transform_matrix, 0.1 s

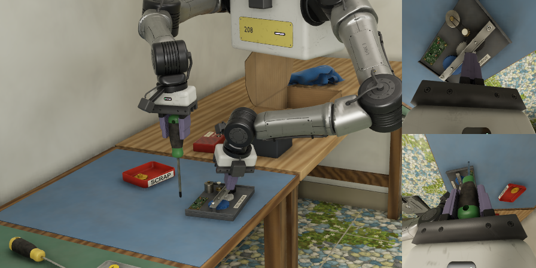R 564 174 234, -4 -2 -100, 46 -89 0, 33. L 405 174 61, -7 -37 -93, -87 48 -12, 0. Base. Camera 1454 1329 707, -61 -73 -31, -76 65 -5
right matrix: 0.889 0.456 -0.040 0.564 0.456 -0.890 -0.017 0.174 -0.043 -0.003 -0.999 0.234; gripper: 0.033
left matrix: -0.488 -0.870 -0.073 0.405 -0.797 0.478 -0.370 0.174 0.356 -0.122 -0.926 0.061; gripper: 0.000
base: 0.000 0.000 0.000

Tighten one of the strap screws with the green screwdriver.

right matrix: 0.889 0.456 -0.040 0.564 0.455 -0.890 -0.017 0.173 -0.043 -0.002 -0.999 0.234; gripper: 0.000
left matrix: -0.361 -0.932 -0.028 0.402 -0.831 0.335 -0.444 0.177 0.423 -0.137 -0.896 0.062
